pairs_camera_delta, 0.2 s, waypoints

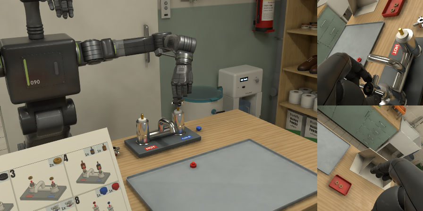R -280 -276 966, 3 94 34, 47 28 -84, 96, tips 15 -12 123, 21 106 124, 4 106 125, -13 107 122, -28 104 102. L 72 -14 1219, 3 94 34, 20 -34 92, 7, tips 17 -31 124, 17 -62 125, 6 -45 63, -10 -43 56, -22 -41 51. Camera 1402, -4 -94 -34

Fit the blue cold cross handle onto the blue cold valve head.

R: position x=+0 y=+0 z=+0 rotation rx=+0.0 ry=+0.0 rz=+0.0 | L: position x=-1 y=+7 z=+2 grip=-7 thumb thumb_x=+3 thumb_y=-28 thumb_z=-11 index index_x=+3 index_y=+27 index_z=-13 middle middle_x=+0 middle_y=+0 middle_z=+0 ring ring_x=+0 ring_y=+0 ring_z=+0 little little_x=+0 little_y=+0 little_z=+0
